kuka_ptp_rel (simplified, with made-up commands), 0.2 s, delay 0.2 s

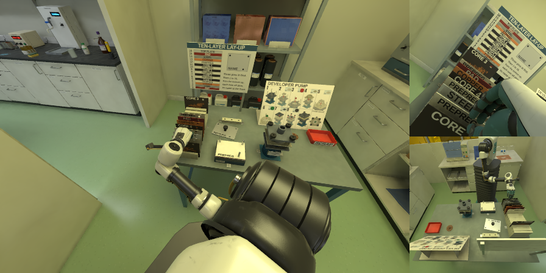R joints 4 6 103 -52 -74 63, 448 -404 151, 22 -42 -88, 42 -77 48, 7, tips 16 36 125, 21 58 125, 4 58 126, -12 58 121, -27 60 109. Torso joints 441. Base. Head -52 46. Camera 42 -67 706, 43 -55 -72, -78 -62 0

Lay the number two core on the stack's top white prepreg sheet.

PTP_REL {A1 -0.37, A2 -0.05, A3 -1.05, A4 -0.43, A5 0.84, A6 1.21}
GRIP(6.0)
